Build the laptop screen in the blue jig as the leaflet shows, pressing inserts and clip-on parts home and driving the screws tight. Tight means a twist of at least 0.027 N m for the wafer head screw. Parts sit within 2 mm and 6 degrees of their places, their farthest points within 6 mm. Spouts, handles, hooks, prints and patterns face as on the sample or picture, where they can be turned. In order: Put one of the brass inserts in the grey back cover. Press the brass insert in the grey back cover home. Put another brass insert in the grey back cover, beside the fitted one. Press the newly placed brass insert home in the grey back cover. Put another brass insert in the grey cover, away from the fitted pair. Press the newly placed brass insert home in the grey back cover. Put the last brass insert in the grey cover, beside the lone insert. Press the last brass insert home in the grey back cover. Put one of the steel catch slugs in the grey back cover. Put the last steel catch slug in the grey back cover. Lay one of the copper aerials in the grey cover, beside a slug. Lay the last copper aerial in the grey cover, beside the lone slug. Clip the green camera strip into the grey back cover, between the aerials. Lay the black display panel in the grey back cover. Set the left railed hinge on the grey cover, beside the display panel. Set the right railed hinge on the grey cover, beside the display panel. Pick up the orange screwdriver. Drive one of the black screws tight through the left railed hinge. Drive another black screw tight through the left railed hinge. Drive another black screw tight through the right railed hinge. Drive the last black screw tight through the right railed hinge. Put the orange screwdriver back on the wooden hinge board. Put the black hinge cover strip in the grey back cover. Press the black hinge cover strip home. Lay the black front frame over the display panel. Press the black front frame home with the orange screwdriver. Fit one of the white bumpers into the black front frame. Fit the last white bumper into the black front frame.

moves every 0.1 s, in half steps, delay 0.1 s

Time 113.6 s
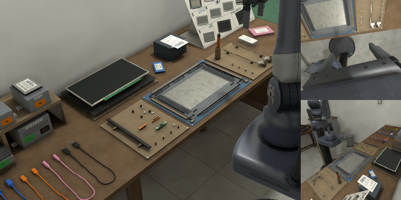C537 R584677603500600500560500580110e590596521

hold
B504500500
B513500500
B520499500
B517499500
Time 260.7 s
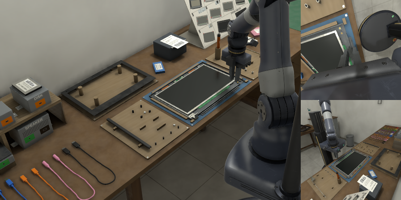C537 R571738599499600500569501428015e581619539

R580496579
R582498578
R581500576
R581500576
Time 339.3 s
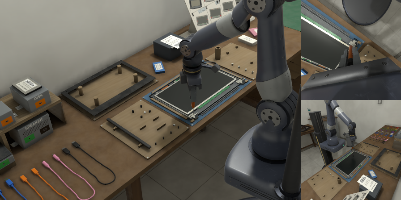C537 R523732559501600500497500400013e570615520

R502502499500572500500
R502502499500528500500
hold
hold
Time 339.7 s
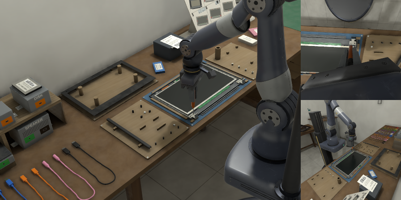C537 R523732559501600500456500410013e570615520

R500498500
R500494500500492500500
R500492500500450500500
R502496499500406500500
R502498499500386500500
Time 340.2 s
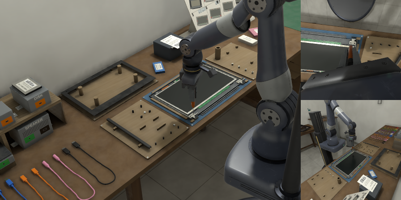C537 R523731559501600500470500405013e570615519

R502500499500382500500
R500500500500380500500
R500500500500380500500
R503498501500380500500
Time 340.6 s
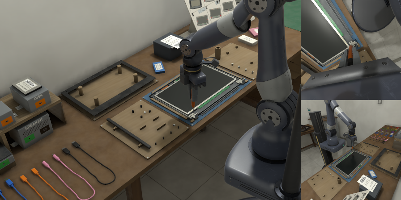C537 R523731559501600501554500416013e571615519

R503498501500380500500
R502500499500382500500
R502500499500380500500
R502498499500380500500
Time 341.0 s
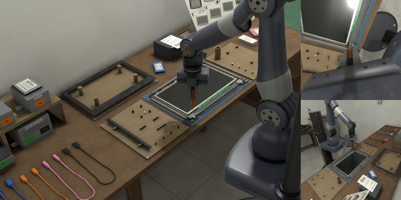C537 R523731559500600501599500489013e571615519

R503500501500388500500
R502510499500430500500
R502516499500482500500
R500512500500546500500
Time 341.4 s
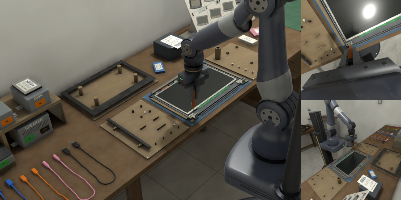C537 R524732559499600501580500559013e571615519

R500510500500594500500
R500510500500616500500
R502510499500620500500
R502510499500622500500
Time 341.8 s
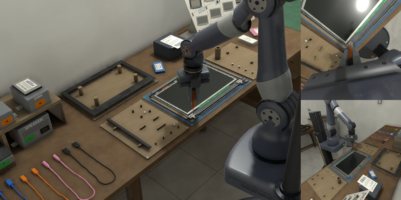C537 R523732559500600501600500508013e570615519

R503510501500622500500
R503510501499622498500
R503510501499622498500
R502510499500620500500
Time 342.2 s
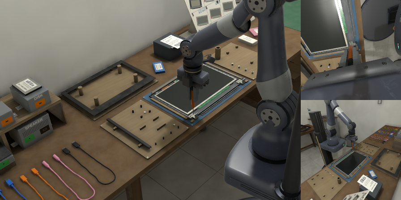C537 R523732559500600501568500427013e570615520

R502510499500622500500
R502510499500622500500
R503510501499614498500
R502510499497572499500
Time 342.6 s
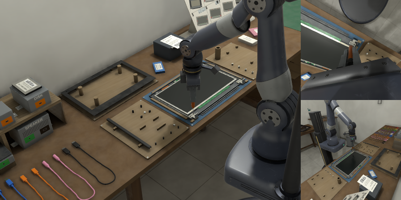C537 R523732559501600501486501401013e570615520

R502510499500528500500
hold
hold
R502496499
